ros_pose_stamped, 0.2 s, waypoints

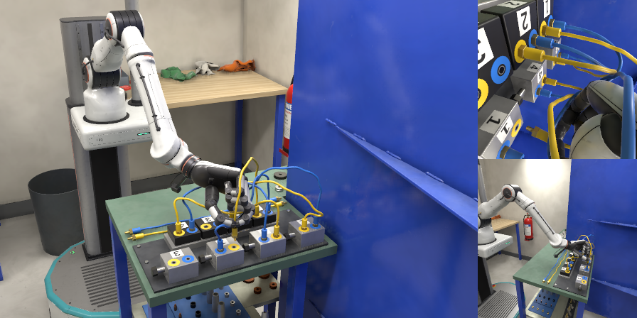R 889 159 127, 88 -13 -46, 15 99 1, 0, tips 23 56 154, 27 71 156, 10 64 89, -15 61 79, -31 60 72. Base. Camera 1834 -303 787, -82 40 -41, 43 90 2
pose: {position: {x: 0.8889, y: 0.1586, z: 0.1270}, orientation: {x: 0.067, y: 0.853, z: -0.037, w: 0.517}}
gripper: {position: 0.0000}
thumb: {thumb_x: 0.0234, thumb_y: 0.0558, thumb_z: 0.1543}
index: {index_x: 0.0272, index_y: 0.0713, index_z: 0.1558}
middle: {middle_x: 0.0096, middle_y: 0.0642, middle_z: 0.0887}
ring: {ring_x: -0.0146, ring_y: 0.0611, ring_z: 0.0792}
little: {little_x: -0.0312, little_y: 0.0595, little_z: 0.0722}
base: {forward: 0.0000, left: 0.0000, turn_left: 0.000}

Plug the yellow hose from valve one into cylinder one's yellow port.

pose: {position: {x: 0.8880, y: 0.1583, z: 0.1187}, orientation: {x: 0.067, y: 0.853, z: -0.039, w: 0.516}}
thumb: {thumb_x: 0.0285, thumb_y: 0.0805, thumb_z: 0.1395}
index: {index_x: 0.0320, index_y: 0.0487, index_z: 0.1399}
middle: {middle_x: 0.0096, middle_y: 0.0643, middle_z: 0.0887}
ring: {ring_x: -0.0150, ring_y: 0.0617, ring_z: 0.0788}
little: {little_x: -0.0301, little_y: 0.0587, little_z: 0.0731}
base: {forward: -0.0002, left: 0.0001, turn_left: 0.000}
